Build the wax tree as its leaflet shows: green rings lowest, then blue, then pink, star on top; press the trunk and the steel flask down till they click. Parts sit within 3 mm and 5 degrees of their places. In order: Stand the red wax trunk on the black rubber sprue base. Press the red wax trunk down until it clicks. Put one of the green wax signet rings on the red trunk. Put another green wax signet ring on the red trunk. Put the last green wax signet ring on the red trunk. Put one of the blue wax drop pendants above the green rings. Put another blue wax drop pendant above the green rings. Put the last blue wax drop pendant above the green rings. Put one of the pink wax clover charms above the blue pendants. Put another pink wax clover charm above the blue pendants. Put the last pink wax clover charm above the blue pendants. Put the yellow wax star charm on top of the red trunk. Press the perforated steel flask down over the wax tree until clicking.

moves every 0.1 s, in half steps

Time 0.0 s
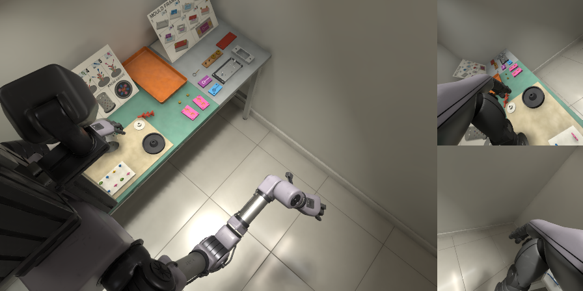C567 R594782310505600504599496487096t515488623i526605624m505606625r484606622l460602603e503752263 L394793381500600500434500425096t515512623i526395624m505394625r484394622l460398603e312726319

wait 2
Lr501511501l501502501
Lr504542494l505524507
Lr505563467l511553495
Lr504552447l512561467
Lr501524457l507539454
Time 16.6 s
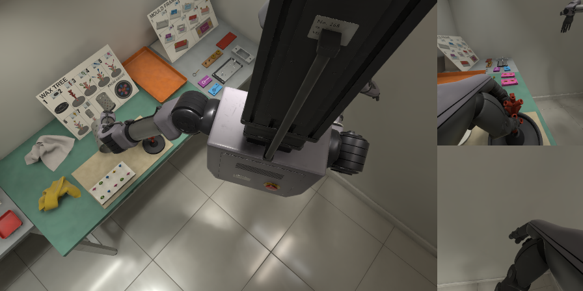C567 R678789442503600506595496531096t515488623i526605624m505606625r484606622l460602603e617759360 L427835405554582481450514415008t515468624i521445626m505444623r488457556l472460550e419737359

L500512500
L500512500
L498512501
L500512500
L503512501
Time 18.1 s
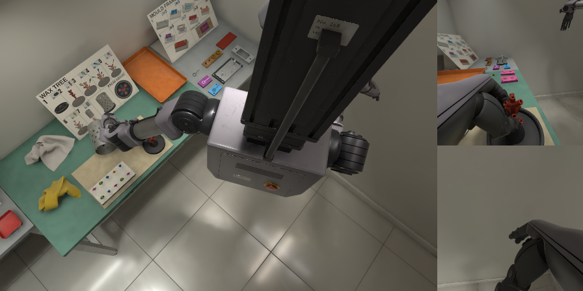C567 R679789442503600506595496531096t515488623i526605624m505606625r484606622l460602603e617759360 L427839405554582481449514415008t515468624i521445626m505444623r488457556l472460550e423741363

hold
hold
hold
hold
hold
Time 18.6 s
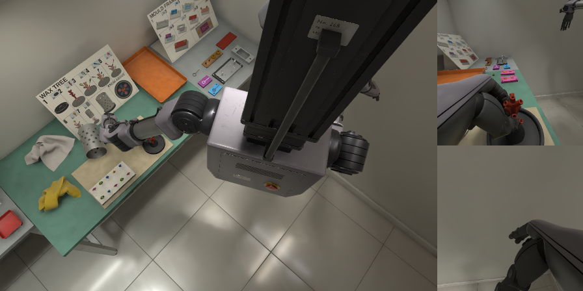C567 R679789442503600506595496531096t515488623i526605624m505606625r484606622l460602603e617759360 L427839405554582481449514415008t515468624i521445626m505444623r488457556l472460550e423741363

hold
hold
hold
hold
hold
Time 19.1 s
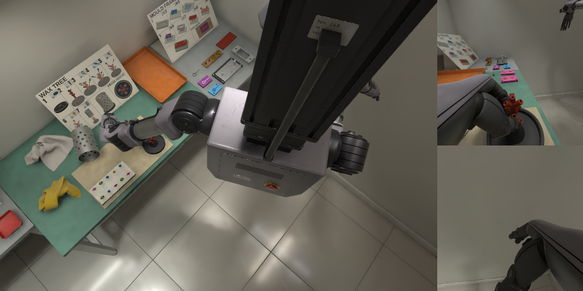C567 R679789442503600506595496531096t515488623i526605624m505606625r484606622l460602603e617759360 L427839405554582481449514415008t515468624i521445626m505444623r488457556l472460550e423741363

hold
hold
Lt501491498
Lt500496499i500504499
Lt500501500i500499500
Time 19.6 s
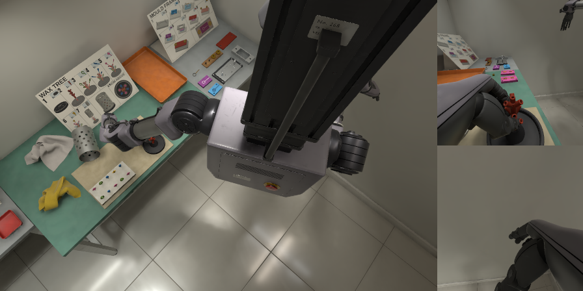C567 R678789442503600506595496531096t515488623i526605624m505606625r484606622l460602603e617759360 L427839405554582481449514415009t515468624i521445626m505444623r488457556l472460550e423741363

Lm500499500
Li500499500
Lt500501500i500499500m500498500
Lt500502500i500498500m500497500
Lt500506500i501493500m500493501r500501501l500501501
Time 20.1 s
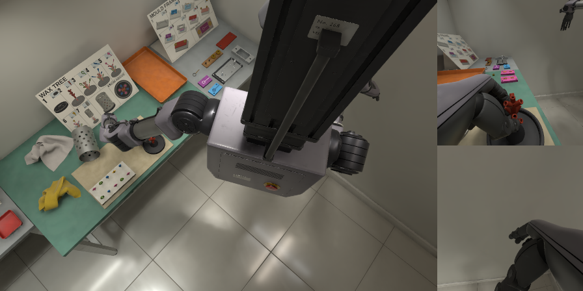C567 R679789442503600506595496531096t515488623i526605624m505606625r484606622l460602603e617759360 L427839405554582481449514415013t515470624i521443626m505442623r488457556l472460550e423741363

Lt500508500i501488499m500489501r500501505l500501504
Lt500510500i501485500m500487502r500503506l501502507
Lt500511500i501486500m500487501r500502507l500502507
Lt500511500i501488500m500488501r500501505
Lt500507500m500493500
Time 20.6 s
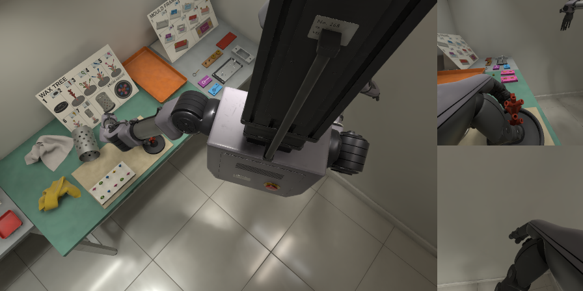C567 R679789442503600506595496531096t515488623i526605624m505606625r484606622l460602603e617759360 L427839405554582481449514415045t515484624i523424626m505424625r489460564l473462558e423741363

Lt500502500r500500502l500500501
Lt500499500m500499500
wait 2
L496488500
L490470503
L489456506498502501500
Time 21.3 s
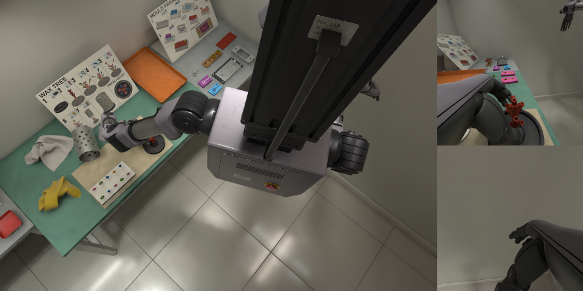C567 R679789442503600506595496531096t515488623i526605624m505606625r484606622l460602603e617759360 L427838405554582481449514415050t515486624i523421625m505421625r489460566l473462559e420739361

L495450507496502500500
L502446504494504497500
L504444498490508494500
L500452484485514492500
L496466472479518491500
